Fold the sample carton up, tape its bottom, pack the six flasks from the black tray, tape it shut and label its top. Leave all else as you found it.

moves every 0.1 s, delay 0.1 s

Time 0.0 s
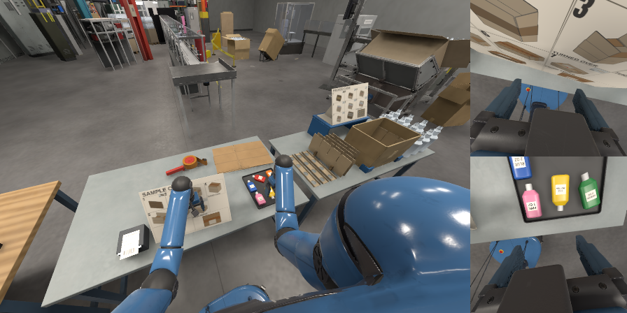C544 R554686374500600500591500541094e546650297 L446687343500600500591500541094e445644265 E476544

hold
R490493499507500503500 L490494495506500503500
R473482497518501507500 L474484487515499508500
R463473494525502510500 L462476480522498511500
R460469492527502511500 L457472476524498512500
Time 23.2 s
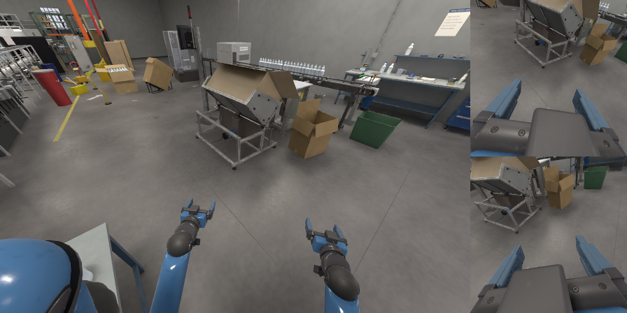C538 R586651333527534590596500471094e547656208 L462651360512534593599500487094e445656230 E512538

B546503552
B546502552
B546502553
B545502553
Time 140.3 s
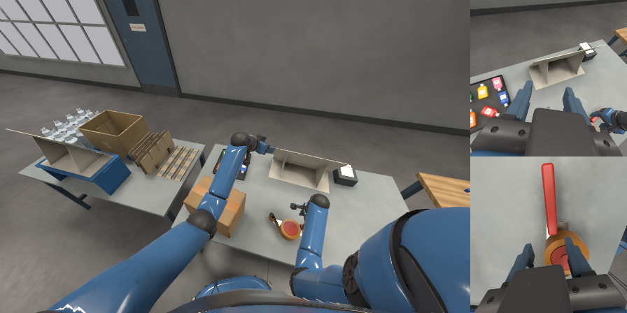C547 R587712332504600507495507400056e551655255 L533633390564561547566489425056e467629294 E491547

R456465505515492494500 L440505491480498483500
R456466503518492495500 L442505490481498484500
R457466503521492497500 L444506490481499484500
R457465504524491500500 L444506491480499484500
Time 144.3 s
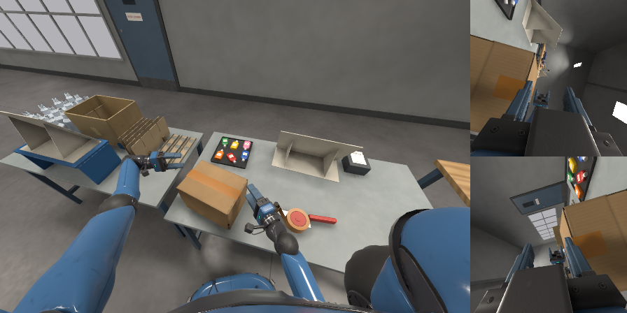C547 R512642336454506589495599491056e564643208 L434643377599506512505401509056e410615302 E491547

R500522500e500521500 L500522500e500521500
R500520500e501521500 L500520500e500521500
R500520500e501520500 L500520500e500521500
R500520500e500520500 L500520500e500521499
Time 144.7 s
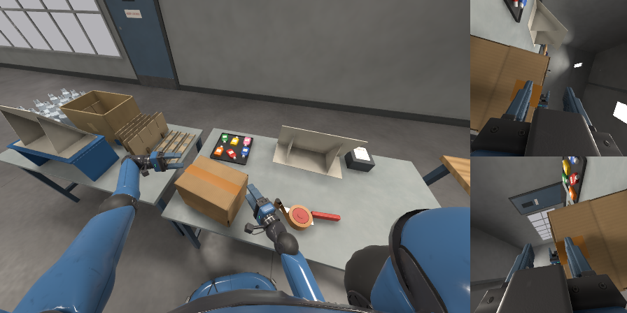C547 R512642336455506589495599491056e564643208 L434643377599506512505401509056e410615302 E491547

R500520500e500520500 L500520500e500521499
R500520500e500520500 L500520500e500521500
R500519500e500520500 L500519500e500522499
R500517500e500520500 L500517500e501524498
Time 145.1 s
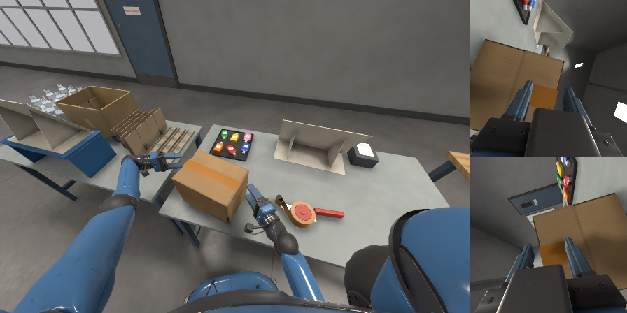C547 R512642336454506589495599491056e564643208 L434643378599506512505401509056e410615302 E491547

R500512500e500518500 L500512500e502523497
R500507500e500511500 L500507500e501515498
hold
hold
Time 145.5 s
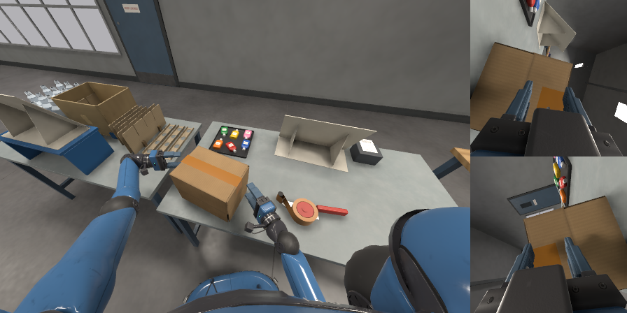C547 R512640336454506589495599491056e564643208 L434641378599506512505401509056e410616301 E491547

hold
hold
R496501501 L505501497
R493501501 L509501493
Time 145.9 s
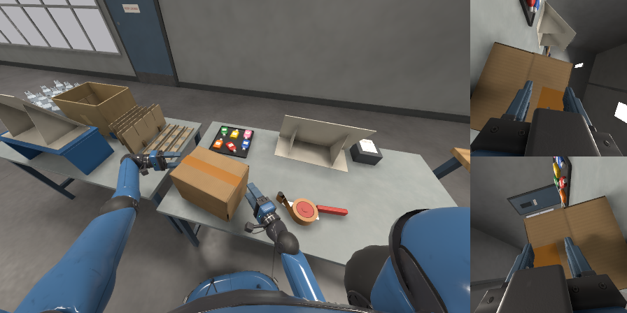C547 R512641336454506589495599491056e564644209 L435641377599506512505401509056e411618301 E491547

R492501501 L511501490
R490501502 L512500490
R486500505 L516500490
R483500508 L517500490
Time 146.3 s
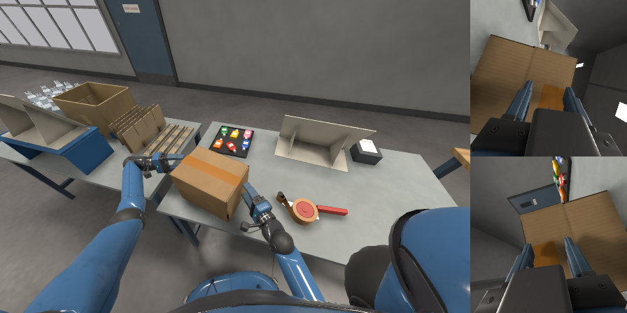C547 R507641338454506589495599491056e568645214 L441641373599506512505401509056e416628294 E491547

R489500506 L511500494
R493498505499500501500 L510498495499501500500
R494487507495499503500 L510487497495501502500
R494476510490498505500 L508477497490500504500
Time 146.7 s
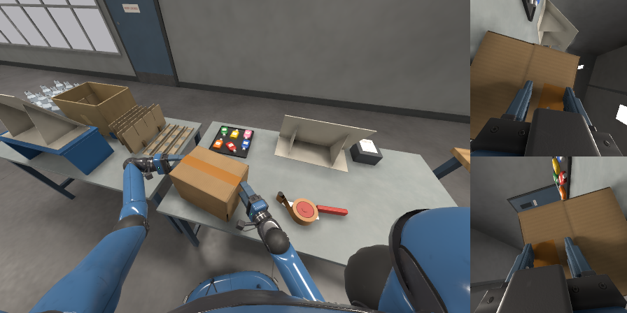C547 R506639338455508589493599488056e568646216 L441638372599509514507401512056e417630292 E491547

R493478516486495507500 L505479498485498506500
R492485522483492509500 L502487499482495507500
R490490526482489509500 L500492501481493507500
R489492528482488508500 L499494501481492507500
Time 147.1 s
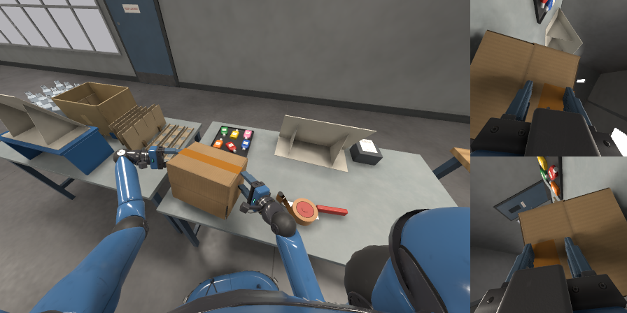C547 R505632346446523581484592463056e556652229 L437631373595524519515408537056e416631291 E491547

R488495530482488508500 L498497501481491506500
R487498530482487507500 L498499501481491505500
R486500530481487506500 L498501500480490504500
R485502531481487506500 L498503501480490503500
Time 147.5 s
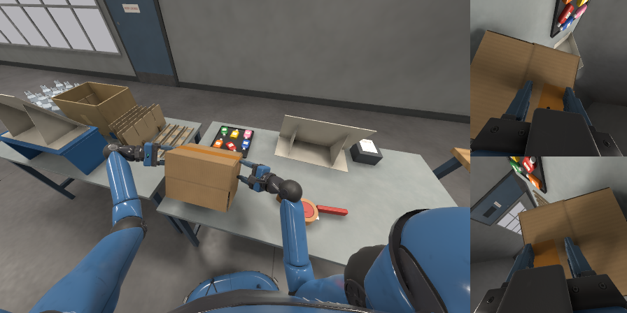C547 R503631358431539561485575436056e549655258 L432630373589538525514424564057e414630290 E491547

R484504530482487505500 L498506501481490502500
R484505530482487504500 L499508501481489501500
R483507529481487503500 L500510501480489501500
R483509528481487503500 L500512501480489500500
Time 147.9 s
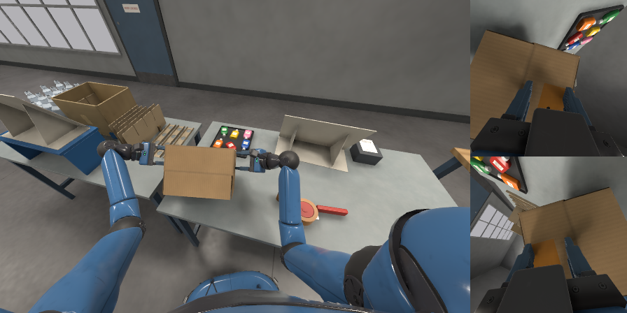C547 R500634371421550535496553415056e549649285 L427633374582549528503447585057e414630290 E491547

R482512527481488502500 L501514501481490499500
R482514526481488501500 L501516501481490498500
R481516524481489500500 L502518501480490497500
R482517521481490499500 L503519501481491497500
